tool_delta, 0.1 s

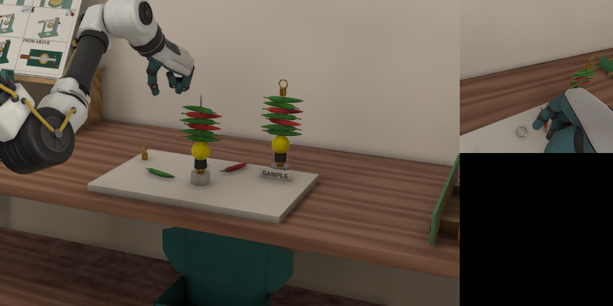R -121 353 1547, -17 88 43, 93 0 37, 20, tips 15 22 124, 15 71 125, 7 43 74, -10 40 66, -21 39 60. Base. Camera 1380, 1 30 95, 100 -2 0

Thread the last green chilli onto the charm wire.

R480470534495500511501t500500500i500500499m500500499r500501500l500500500 B500500500
